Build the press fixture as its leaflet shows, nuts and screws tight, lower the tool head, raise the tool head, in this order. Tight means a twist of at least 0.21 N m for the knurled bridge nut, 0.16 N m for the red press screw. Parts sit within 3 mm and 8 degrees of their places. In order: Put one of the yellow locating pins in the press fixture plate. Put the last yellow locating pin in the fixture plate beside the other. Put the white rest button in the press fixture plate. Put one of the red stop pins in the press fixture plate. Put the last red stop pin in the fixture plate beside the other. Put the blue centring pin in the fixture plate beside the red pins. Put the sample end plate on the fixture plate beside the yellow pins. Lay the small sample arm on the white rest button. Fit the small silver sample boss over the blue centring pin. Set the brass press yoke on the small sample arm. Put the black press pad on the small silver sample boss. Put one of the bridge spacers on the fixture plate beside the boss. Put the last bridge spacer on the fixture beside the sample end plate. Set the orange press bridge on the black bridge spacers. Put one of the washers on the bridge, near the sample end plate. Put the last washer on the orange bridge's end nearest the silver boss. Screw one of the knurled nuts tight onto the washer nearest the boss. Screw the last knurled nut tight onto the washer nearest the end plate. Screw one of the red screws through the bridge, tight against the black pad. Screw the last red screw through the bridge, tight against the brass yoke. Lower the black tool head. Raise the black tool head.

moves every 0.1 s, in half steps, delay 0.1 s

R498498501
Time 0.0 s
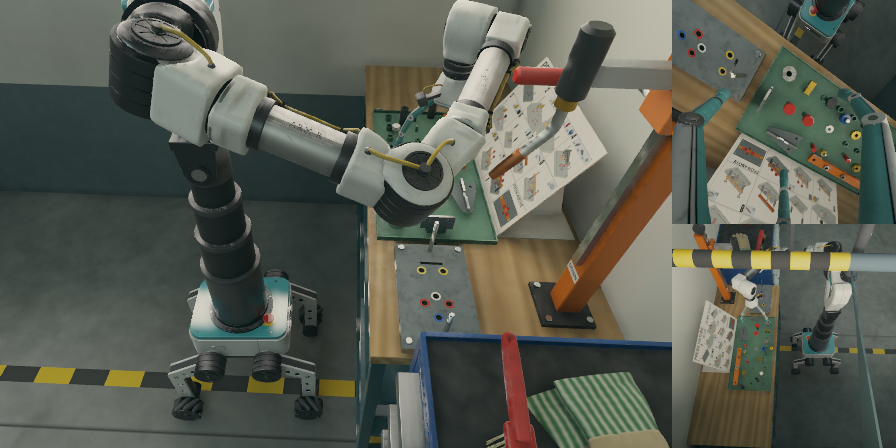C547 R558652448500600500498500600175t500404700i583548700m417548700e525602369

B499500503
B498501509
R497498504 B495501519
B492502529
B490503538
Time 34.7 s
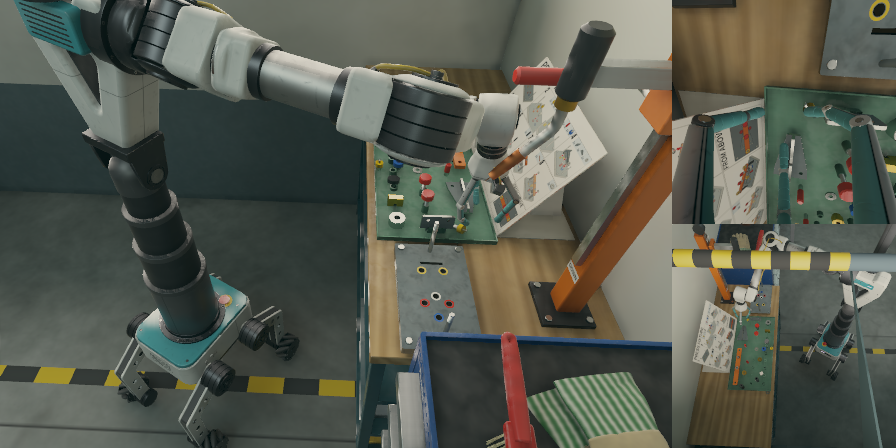C547 R588684438516598509413510548068t500460700i535521700m466520699e524573366

hold
hold
hold
hold
hold
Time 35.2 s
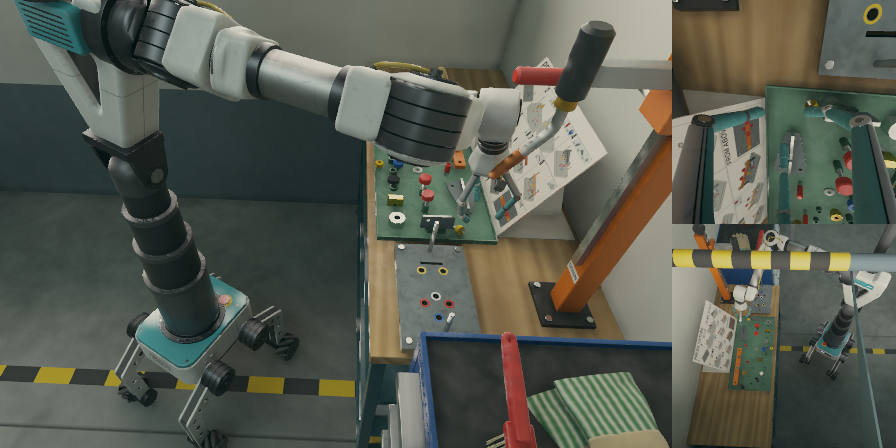C547 R588683438515598508413509548068t500460700i535521700m466520699e524572366

R497482499501502502500t500506500i495497500m505497500
R494470496503506505500t500512500i490494500m510494500
R490470489507518514500t500513500i489494500m510494500
R482480480513530527500t500502500i498499500m501499500
R479490475516540534500t500507498i492495498m508495498
R478496473518544538500t500503500i497498500m502499500
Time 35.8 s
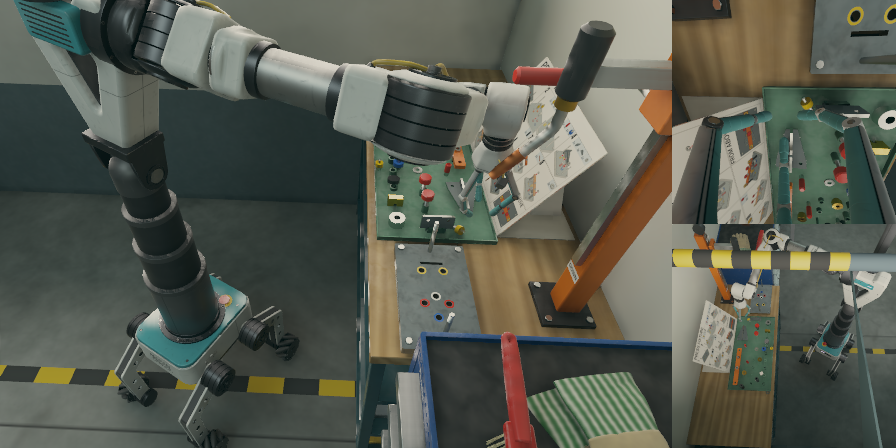C547 R586679437507599512419499558047t500471700i526515700m474515700e523570364

R476502472519544540500t500504500i496497500m504498500
R476512472519544540500t500504499i494497499m505497499
R479528475516538534500t500513496i484491495m516491495
R483544479514530529500t500499500i500501500m500500501
R488546488509520518500t500495502i506503502m495503502
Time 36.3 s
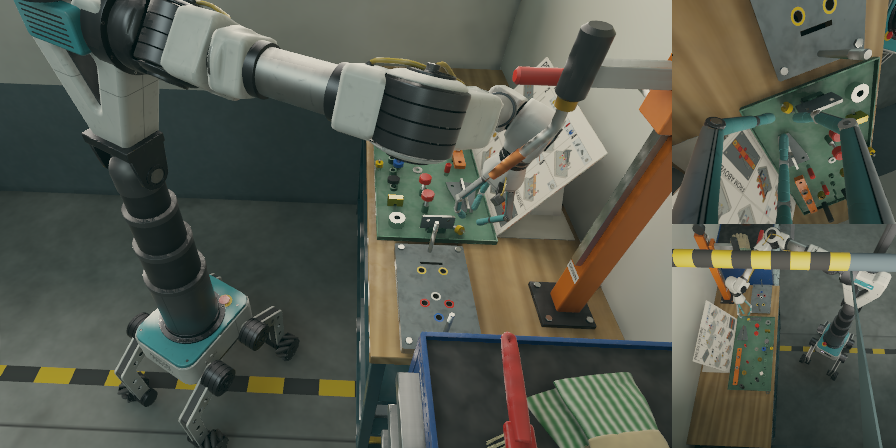C547 R580682432486596525443472577017t500484697i512507697m488507696e523571365

R492540493
R494524496
hold
hold
hold
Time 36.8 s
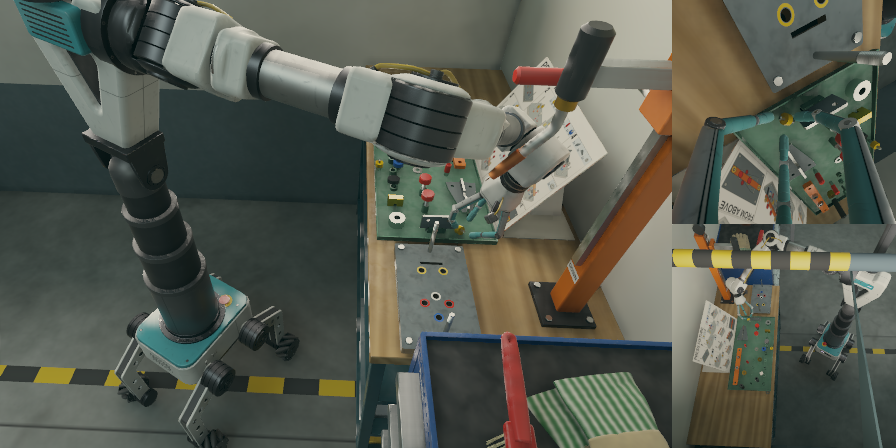C547 R579689431482594529450466580036t500476700i521512700m479512699e524573366

hold
Rt500506501
Rt500513496
Rt500513496
Rt500513496
Rt500512495
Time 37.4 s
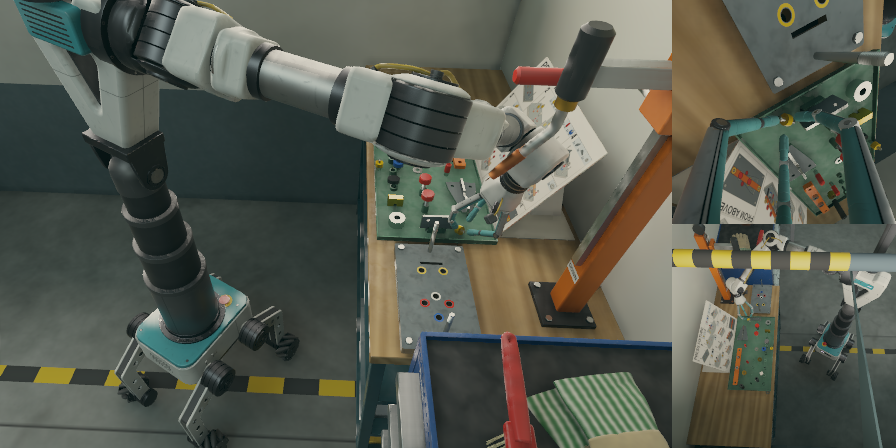C547 R579689431483594529450466580027t500489696i521512700m479512699e524573366

Rt500512495
Rt500512495
Rt500512494
Rt500512494
Rt500511494
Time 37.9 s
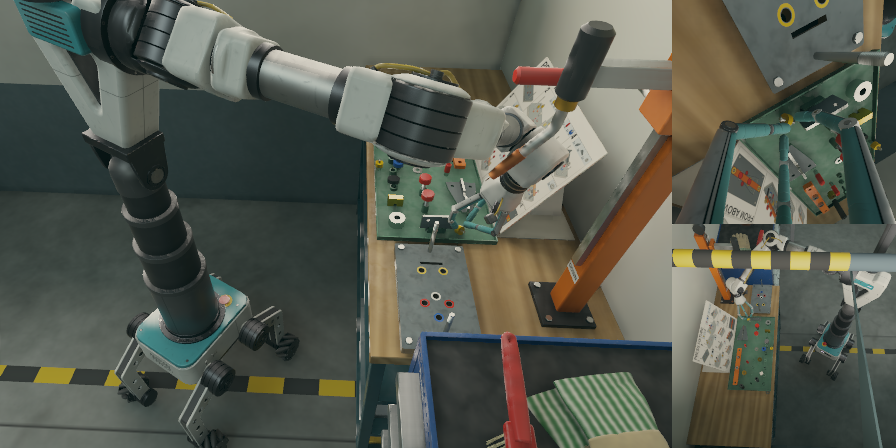C547 R579689431483594529450466580025t500509688i521512700m479512699e524573366

Rt500511493
Rt500511493
Rt500511493
Rt500510492
R497502499t500510492
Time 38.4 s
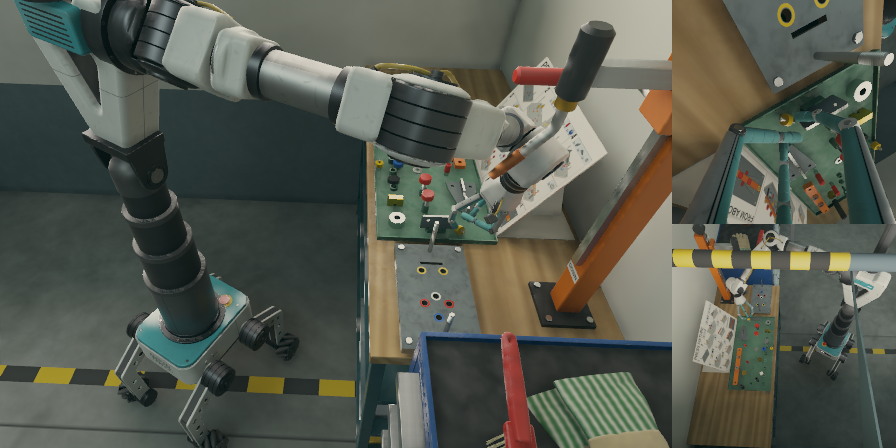C547 R579689431483594529450466580037t500527677i521512700m479512699e524573366

R495512498500502500500t500510492
R495522498t500509491
R493526499t500509491
R494524501t500508492
R495520503500500500500t500507495
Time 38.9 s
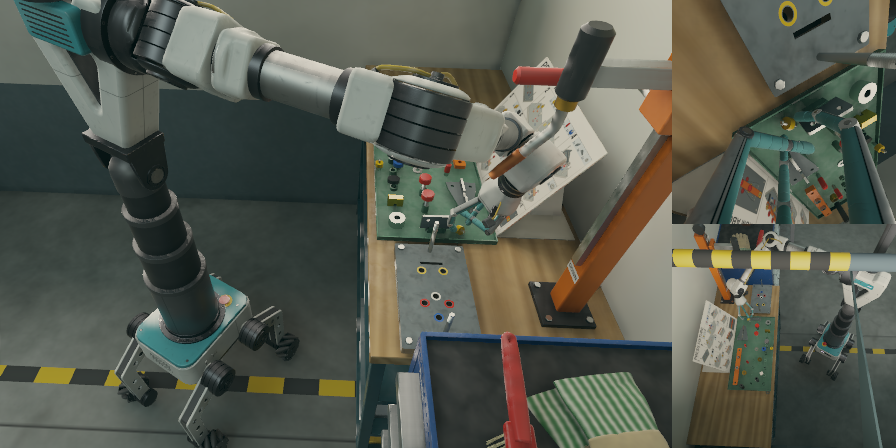C547 R579693431483594529451466580048t500542663i521512700m479512699e524575367

R495514503t500506495
R496508502t500506496
Rt500506495
Rt500504497
hold
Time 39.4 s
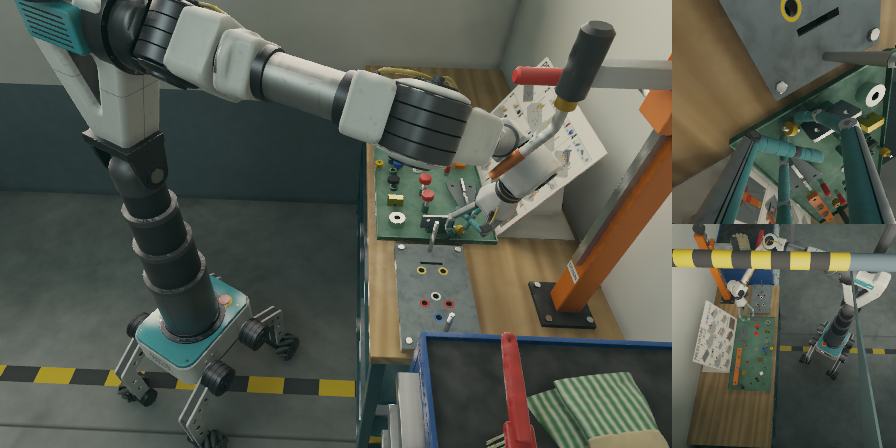C547 R578695431482594529451466580055t500553655i521512700m479512699e525576368

hold
Ri492495499m508496499
hold
Ri492495499m508496499
Ri491496498m508496499
Ri490497498m508496499
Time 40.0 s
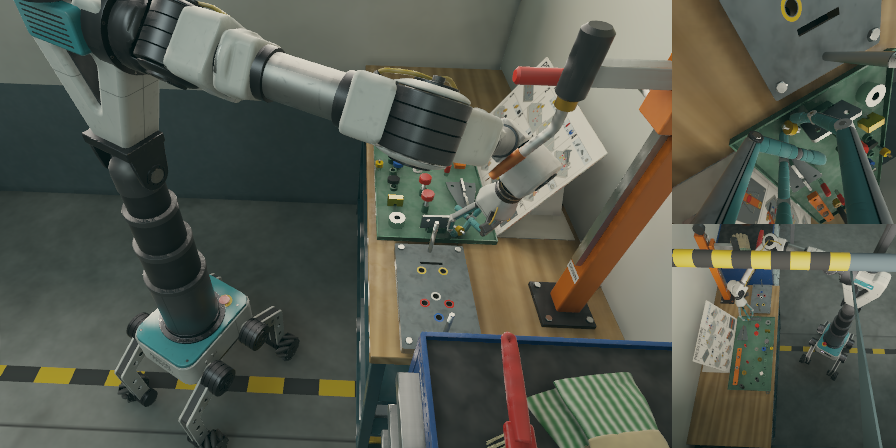C547 R578696431482594529451466580046t500554654i516507699m485508699e525576368

Ri491498498
Rm509498498
Ri493499498
hold
hold
R496480500
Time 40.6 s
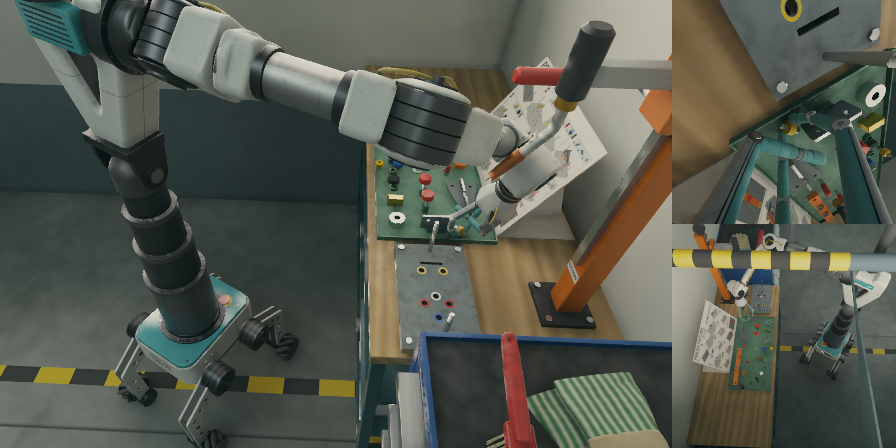C547 R578695431482594529451466580045t500554654i515506699m484507700e525576368

R496458500
R495428498498498496500
R490408494494494492500
R484402485489486481500e471454452
R477410480484480472500
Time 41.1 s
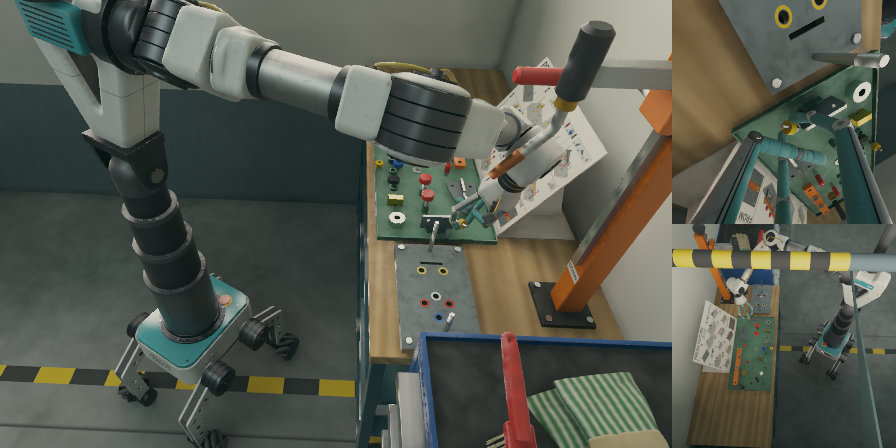C547 R578685430485595527449469580045t500554654i515506699m485507700e521569363

R472428473480474463500
R468444471478472459500
R468456471475470457500
R467466472475470457500
R467474472477468456500
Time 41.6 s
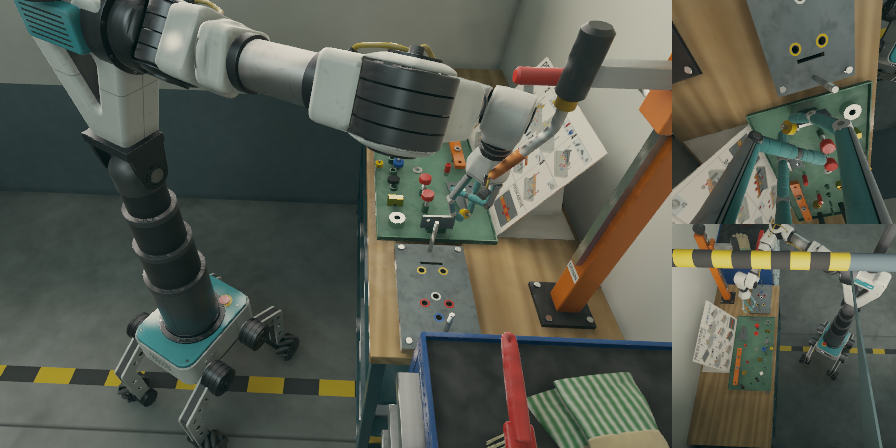C547 R575672424507599511430497571045t500554654i515506699m485507700e513557353

R466480470477468456500
R466482470477468456500
R466484470477470456500
R466484470477470456500
R466486470477468456500e482486484
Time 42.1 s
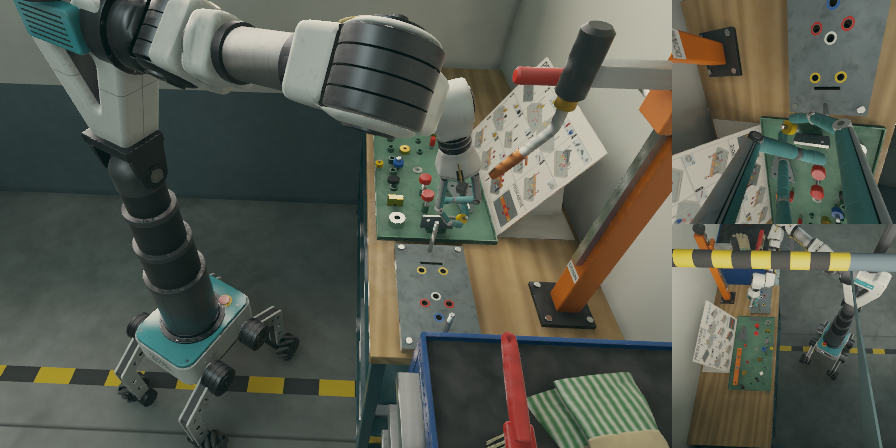C547 R570668416537593498421533552045t500554654i515506699m485507700e507549349

R467486467477468456500e484492485
R468488466477468456500e488498488
R468492466477470456500
R469498468477470456500
R469506468477468456500
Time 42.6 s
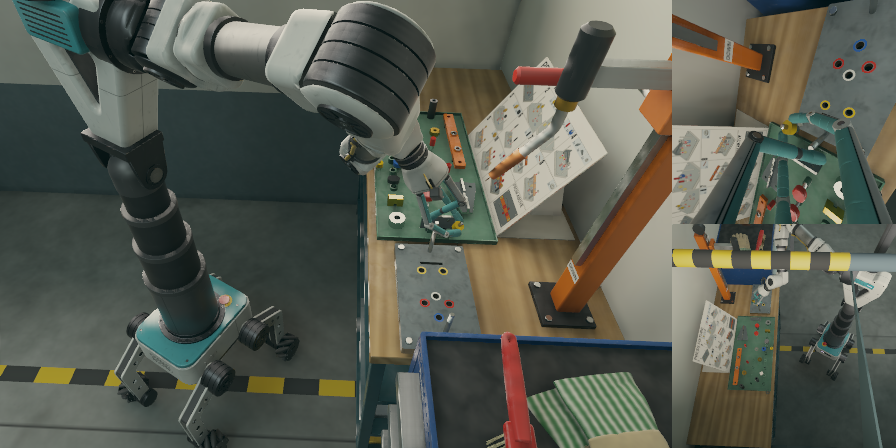C547 R566665408565576495427563526045t500554654i515506699m485507700e505549347

R471518467477468456500
R472538469478470459500
R475560474481474465500
R481578483488482475500
R487586491493490486500
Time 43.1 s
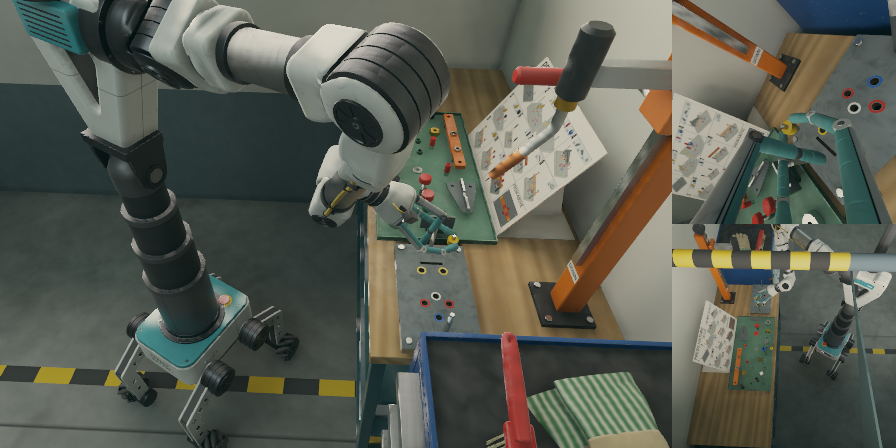C547 R562671402584554500446584502045t500554654i515506699m485507700e514560353

R492576497
R496556500
R498534501
R497518499
R497508499
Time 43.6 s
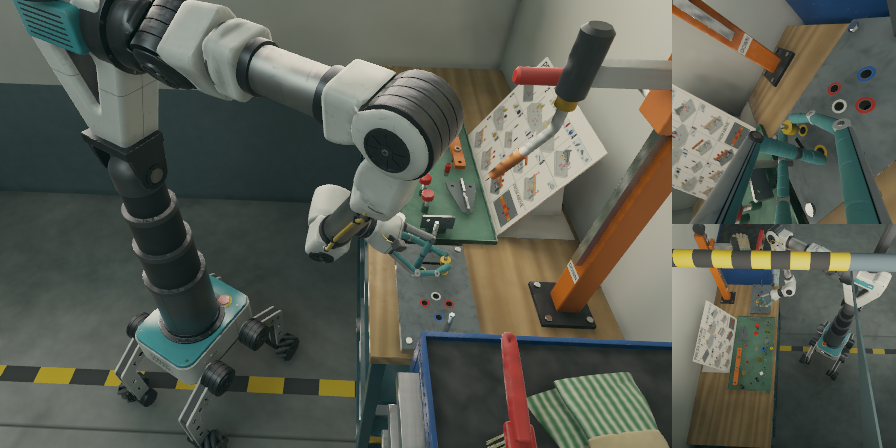C547 R561684401586550501450586499045t500554654i515506699m485507700e519571359

hold
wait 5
R499496503
hold
hold
hold
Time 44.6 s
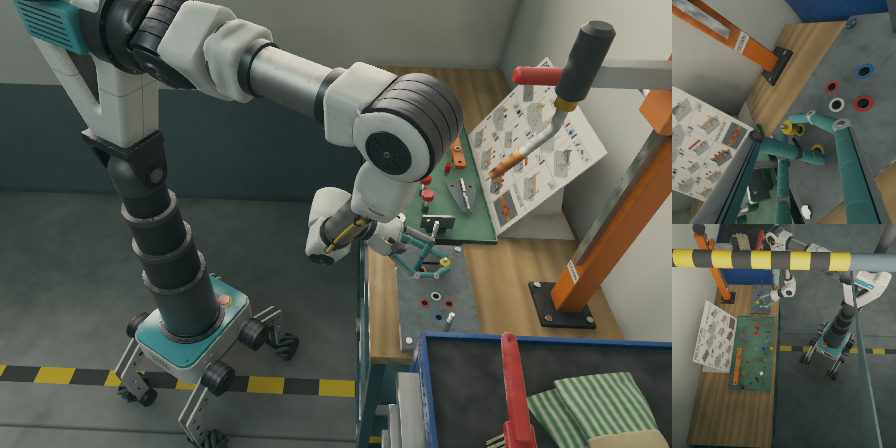C547 R561685402586551501449586498045t500554654i515506699m485507700e519571359

R496480502
R496460502
R496430502
R497406504500500500500e462422456
R499390512500500509500e441404446
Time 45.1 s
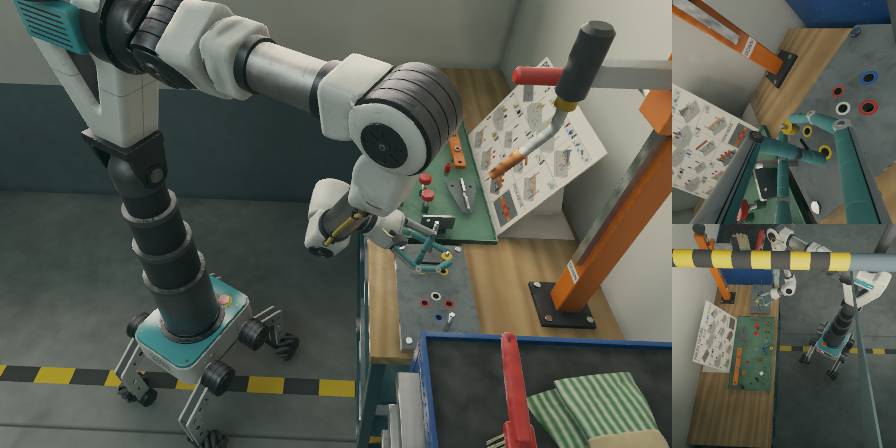C547 R561676402586551501449586498045t500554654i515506699m485507700e516563355

R500384524501502517500e430396447
R504400540502504528500
R504422556502506537500
R506448564503506543500
R505464566504506547500
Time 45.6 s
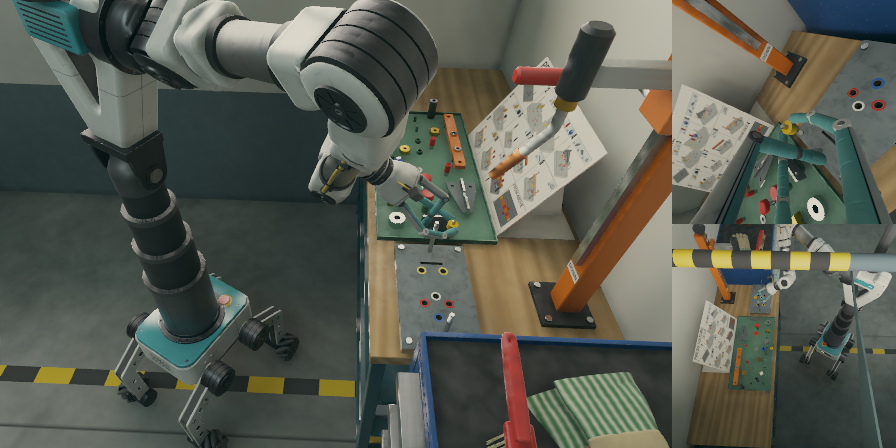C547 R562659409574567499433574501045t500554654i515506699m485507700e505546347

R506478568505506548500
R506484568505506548500
R506490568503506549500
R508492567503506549500e532520525
R507494570503506549500
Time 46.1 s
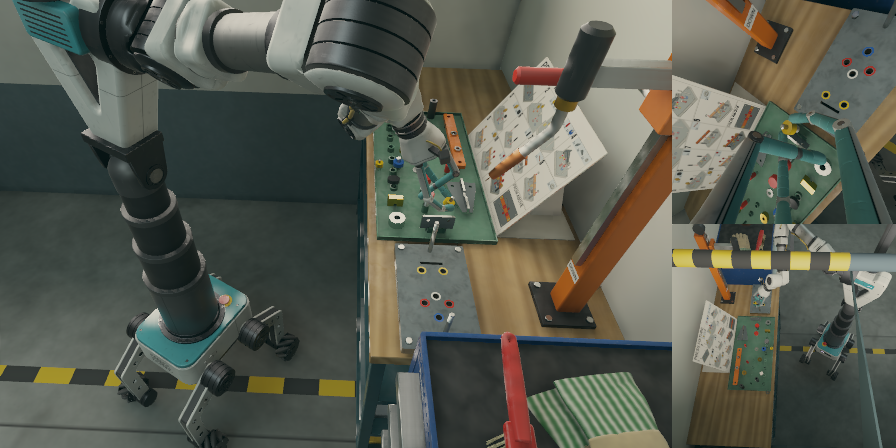C547 R562658423547588498412547506045t500554654i515506699m485507700e507544350

R507492576504508547500
R505494590503510543500
R504496607501512535500
R499498618497512517500
R495498620494512496500
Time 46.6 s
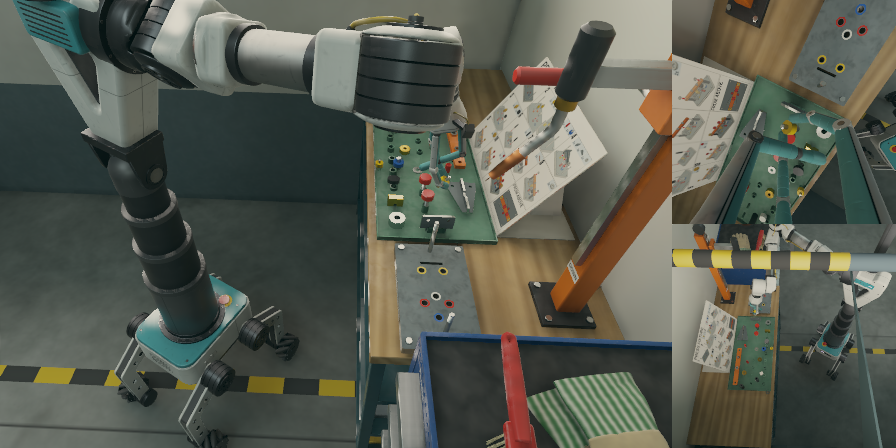C547 R563658442522598497403522513045t500554654i515506699m485507700e519560360

R492500610491512476500
R490500596491510462500
R489500585489508454500
R490500578490508451500
R490502576490508451500
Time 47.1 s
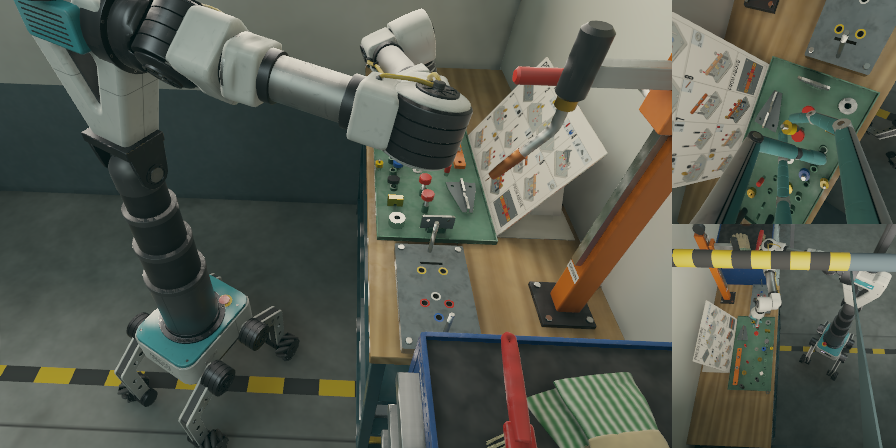C547 R563658461543590488412544517045t500554654i515506699m485507700e528586379

R491504575492508451500
R490510573490508451500e499602605
R490520573490508451500e492594605
R491540569490506451500
R491564564492506455500
